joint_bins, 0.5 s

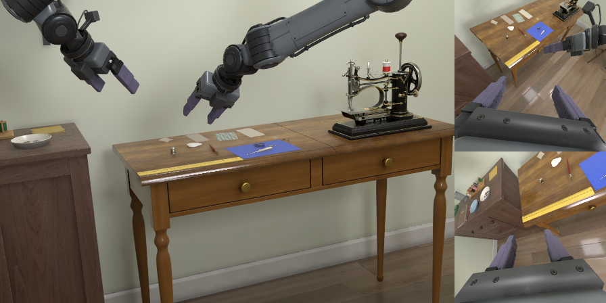R joints -22 4 -44 90 22 -21 -151, 311 42 299, 67 32 -67, 1 -91 -42, 58. L joints 27 82 -103 121 16 -3 -143, 241 257 401, 42 -57 -70, -80 -59 0, 94. Torso joints 772. Base. Camera -1057 472 572, 91 -33 -25, -36 -93 -5

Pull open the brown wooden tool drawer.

128 128 128 128 128 128 128 157 128 129 128 128 128 128 128 255 128 171 25 128
